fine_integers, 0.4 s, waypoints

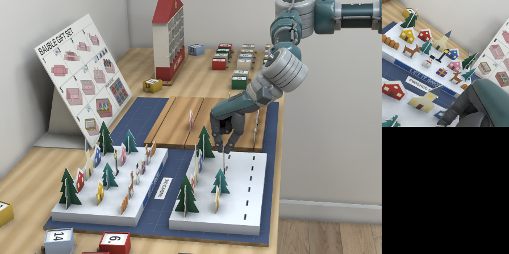R 560 85 113, 11 -1 -99, 97 -22 11, 0, tips 16 40 124, 16 52 126, 7 45 63, -10 43 56, -22 42 51. Base. Camera 498 1237 654, 11 -91 -39, -99 -11 -2
56048,8485,11266,23936,19118,1255,0,1551,4026,12397,1647,5223,12553,660,4460,6303,-981,4274,5590,-2198,4173,5060,0,0,0

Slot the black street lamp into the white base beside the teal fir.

56016,8519,10827,23514,19326,1244,0,1768,5042,12033,1829,4243,12116,660,4460,6290,-1001,4215,5572,-2164,4175,5051,59,63,-1
